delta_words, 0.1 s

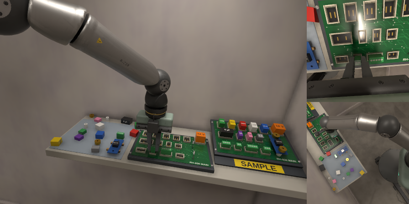R 21 360 499, 1 100 0, 99 -1 -17, 15. Base. Camera 401, 2 37 93, 100 -6 0

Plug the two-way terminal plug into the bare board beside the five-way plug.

R down 19 tipaway 0 close 15 B500500500
